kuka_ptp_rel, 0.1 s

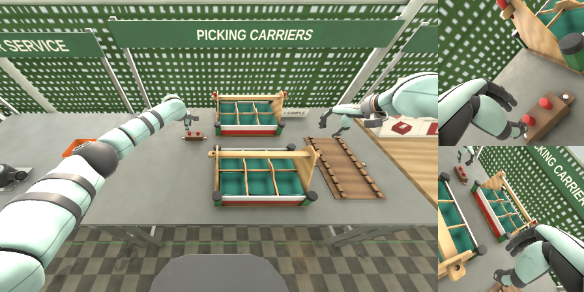R joints 101 99 -99 110 109 -47 25, 500 -361 243, 0 0 -100, 94 34 0, 35, tips 13 16 104, 18 63 105, 4 63 106. L joints 72 29 -54 51 63 -67 58, 699 149 83, -1 0 -100, -100 0 1, 30, tips 13 -18 105, 17 -60 106, 3 -61 106. Torso joints 254. Base. Head 0 42. Camera 136 -2 578, 66 0 -75, 0 -100 0

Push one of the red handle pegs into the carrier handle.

R: PTP_REL {A1 0.03, A2 -0.06, A3 0.02, A4 0.14, A5 -0.18, A6 -0.02, A7 0.30}
R: GRIP(34.9)
L: PTP_REL {A1 0.09, A2 -0.07, A3 0.07, A4 -0.43, A5 0.09, A6 0.21, A7 -0.42}
L: GRIP(30.2)
